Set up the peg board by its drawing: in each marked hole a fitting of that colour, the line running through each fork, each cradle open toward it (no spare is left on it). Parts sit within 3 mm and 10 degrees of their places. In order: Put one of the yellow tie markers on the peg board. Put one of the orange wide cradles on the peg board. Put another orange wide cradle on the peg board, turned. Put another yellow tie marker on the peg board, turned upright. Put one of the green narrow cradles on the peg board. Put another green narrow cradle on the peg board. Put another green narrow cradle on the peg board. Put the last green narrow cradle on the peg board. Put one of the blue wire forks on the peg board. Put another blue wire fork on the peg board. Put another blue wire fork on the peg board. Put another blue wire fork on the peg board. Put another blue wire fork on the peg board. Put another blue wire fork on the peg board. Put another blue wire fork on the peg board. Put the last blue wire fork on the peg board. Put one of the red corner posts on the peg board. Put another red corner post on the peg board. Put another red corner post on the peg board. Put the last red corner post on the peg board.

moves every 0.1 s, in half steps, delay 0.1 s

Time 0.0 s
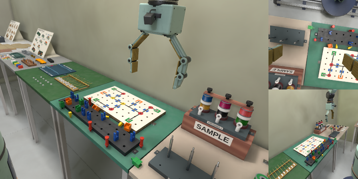C526 R522554385500600500426500568176e437393355

hold
R494500504
R486498511
R468496528500502500500
R450494544
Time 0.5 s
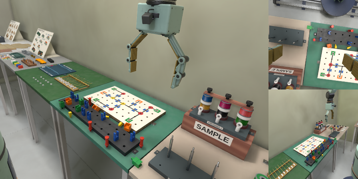C526 R518554388500600500427500568176e435392356

R433490558500502500500
R420488568500502500500
R416488572502504501500
R413490574
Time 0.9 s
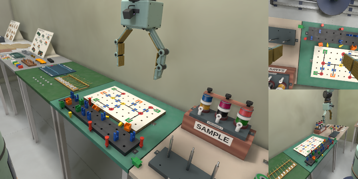C526 R503552402502600499428502570176e424389360

R415490574503504503500
R414490576
R413488575503504503500
R413488574
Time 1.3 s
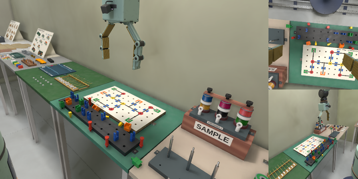C526 R488550415502600498430503571176e417387362

R413488574504502506500
R415490574504504506500
R419490570
R427490562504502506500
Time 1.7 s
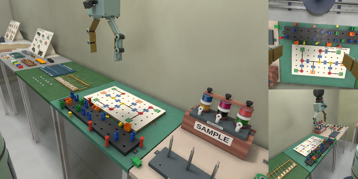C526 R468547432502600498432503574176e406386366

R444494548
R464496532
R480498515505502504500
R493498506
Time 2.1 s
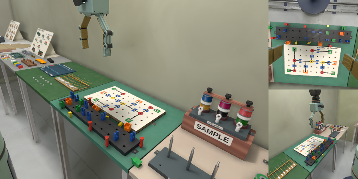C526 R459546439502600499433502574176e404386368

hold
hold
hold
B500497500
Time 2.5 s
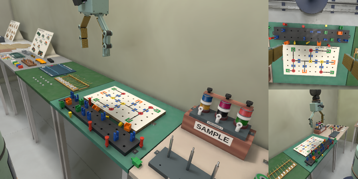C526 R459546440500600500433500575176e403386367

B500490500
B500480500
B500469500
B500460500
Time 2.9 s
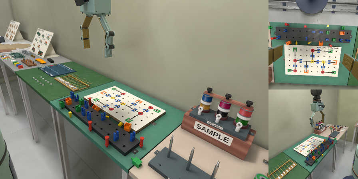C526 R464546435501600500433500575176e409386363

B499452500
B499445499
B500439499
B500436499
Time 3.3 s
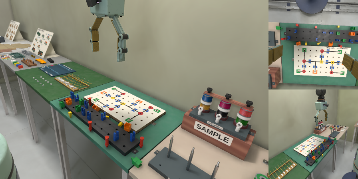C526 R478546422501600500433500575176e420386352

B500434500
B500434500
B500435500
B500438500
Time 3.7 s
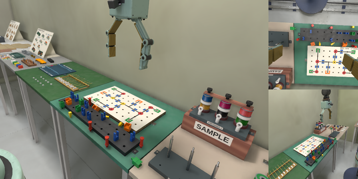C526 R499546403500600501433500575176e440386333

B499443500
B499450499
B500457499
B500465500
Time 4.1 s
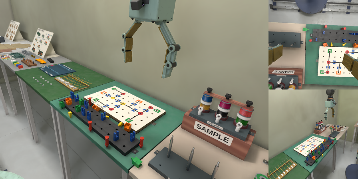C526 R515546387500600501434499575176e458386316

B500474500
B500485500
R499502502
hold
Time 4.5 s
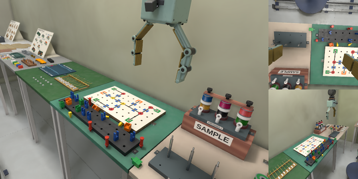C526 R523546380500600501434499575176e467386308

hold
hold
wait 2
R500502500
R500512500e500512500
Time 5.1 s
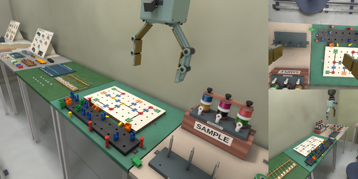C526 R522546380500600501434500575176e467386309

R500528500e500528500
R500542500e500542500
R500552500e503546503
R500554500e505546504
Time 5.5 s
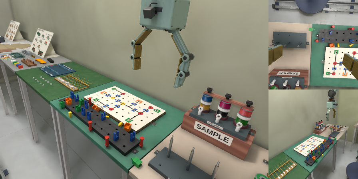C526 R522552380500600500434500575176e467391309

R500548500e501544503
R500542500e500542500
R500538500e499540497
R500540500e499540497
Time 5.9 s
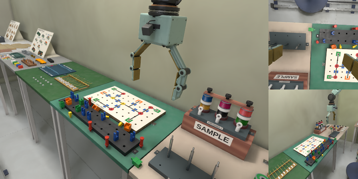C526 R522563380500600500434500575176e468402310

R500534500e496540494
R500520500e494532493
hold
hold
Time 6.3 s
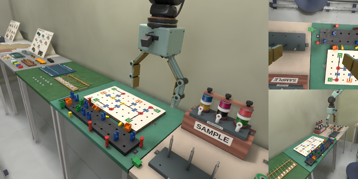C526 R522569380500600500434500575176e467408309

hold
hold
R497502501500500500460
R491504505500500500460
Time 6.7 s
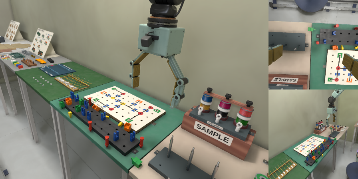C526 R522569380500600500434500575176e467408309

R479510513500498500460
R457520523500496500460
R439528535500496500460
R420534544500496500460
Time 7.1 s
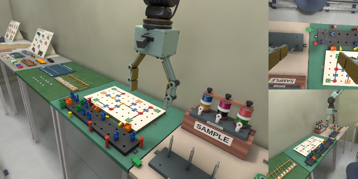C526 R518571383500600500433500574146e466408310

R411540551502494501460
R406542551501492503460
R407542554503492503460
R405542553503494503460
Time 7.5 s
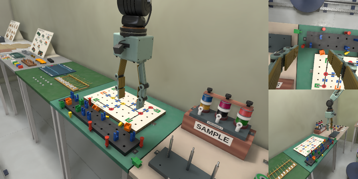C526 R500579393502600499430502571088e462410319

R403542552502494505460
R403540552502494505466
R407542554502494505500
R406542551504494506500
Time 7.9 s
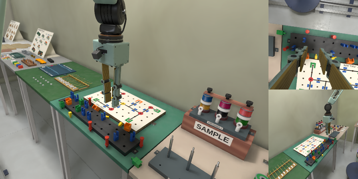C526 R480587404502600499427502568031e457413331

R405542553504492506500
R406540551
R405542553503494503500
R405542553503492503500
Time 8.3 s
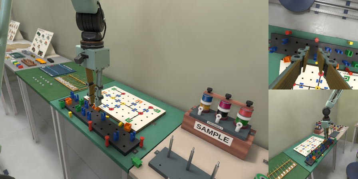C526 R461596415502600499424502565026e450418344

R405542553502492505500
R406542555502494505500
R407542554502494505500
R414538548504494506500
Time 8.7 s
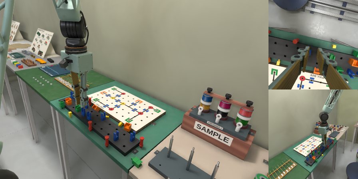C526 R441605426502600499421502561026e440425357

R428532541504494506500
R448522530
R468514519503498503500
R485506509
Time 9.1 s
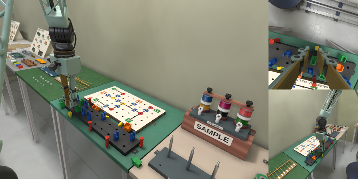C526 R426611434501600499418502558026e432431366

hold
hold
R502500501
hold
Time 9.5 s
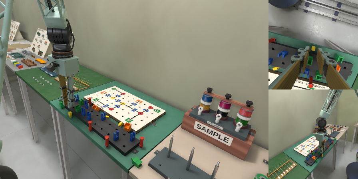C526 R424612435500600500418500558026e431431367

hold
R499500502
hold
hold
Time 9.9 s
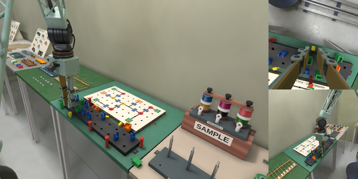C526 R424612435500600500418500558026e432431367

hold
R500518500500504500500
R500538500500508500500
R501554503
R500556500
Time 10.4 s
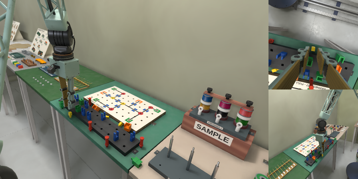C526 R424617435500600500420500560026e431435372

R500544500
R500528500
hold
hold
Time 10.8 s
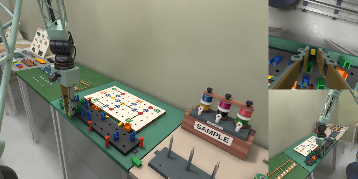C526 R424625436500600500420500560026e431438377

R501500498
hold
hold
hold
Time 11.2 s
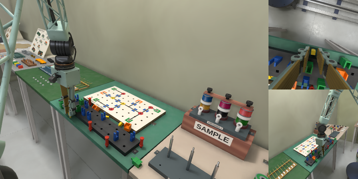C526 R424625435500600500420500560026e431438377

R500500500500500500474
hold
hold
hold
hold
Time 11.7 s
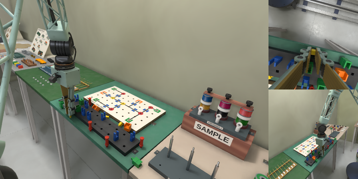C526 R424625435500600500420500560013e431438377

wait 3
R500484500
R500464500
R498434499
R500418500
R500426500
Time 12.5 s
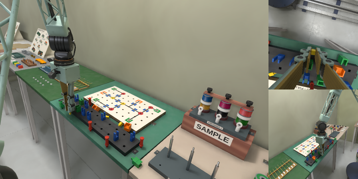C526 R424618435500600501420499560013e431434371

R500456500
R499484502
hold
hold
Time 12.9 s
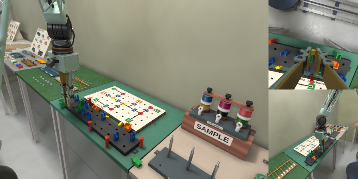C526 R424607435500600500420500560013e432429364

hold
hold
hold
R511498509500502500500
R525498524
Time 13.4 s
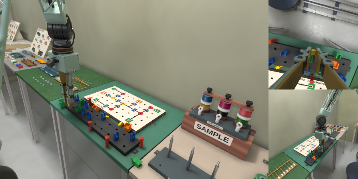C526 R424608436500600500420500560013e432429364

R544496545500502500500
R560496563500504500500
R573496573500504500500
R576500576501504498500
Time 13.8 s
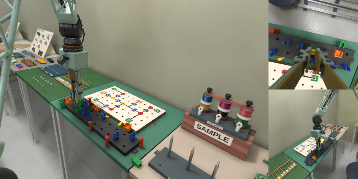C526 R435607446499600499422500562013e437432368

R576502576503504497500
R575502578503504497500
R576500576503504497500
R576500576503504497500
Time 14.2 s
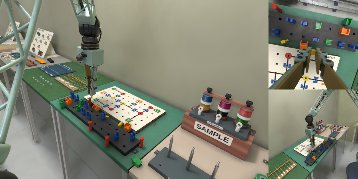C526 R450606462499600499424500564013e446439378

R576502576
R576504576503504497500
R574514576503504497500
R568526571503504497500
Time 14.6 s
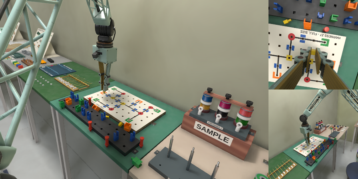C526 R468607480499600498426500567013e457450389

R551546553
R533558534
R514552517
R505534504
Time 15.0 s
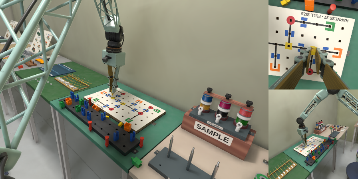C526 R476616488499600498426500567013e461458396

R498514499503502497500
hold
hold
hold
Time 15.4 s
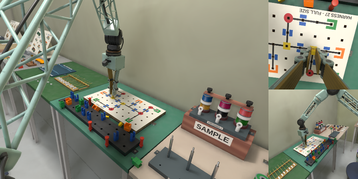C526 R476619488500600500427500568013e461460398

R500502500
R500506500
R500510500
R500510500
R500510500
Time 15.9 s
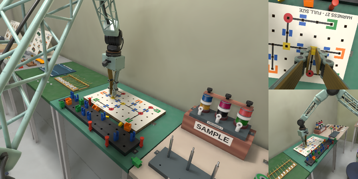C526 R476620488500600500427500568013e461460398

R500512500
R500514500
R500516500
R500516500
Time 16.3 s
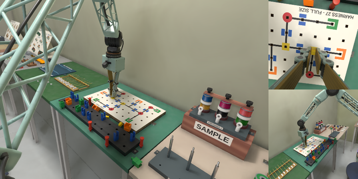C526 R476622488500600500427500568013e461461399

R500516500
R500514500
R500506500
R500502500
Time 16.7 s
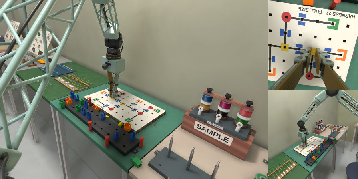C526 R476624488500600500427500568013e462462400

R500500500
hold
hold
R500500500500500500529
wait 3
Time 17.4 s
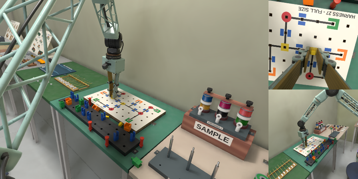C526 R476624488500600500427500568036e462462400

hold
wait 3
R500484500
R496466498
R485446494
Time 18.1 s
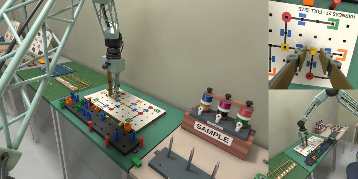C526 R476622488500600500427500568042e461460398

R470440489
R444454478
R421476466
R406496461
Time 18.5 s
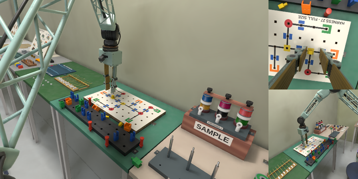C526 R470612485500600501427500568042e457454393

R401498457
R400500459
R401500457
R402500460
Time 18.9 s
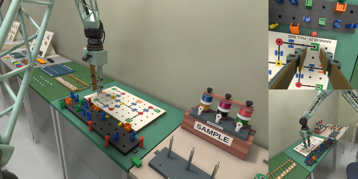C526 R447611476501600501427500568042e442447387

R403498458
R401500457
R402502460
R415506465
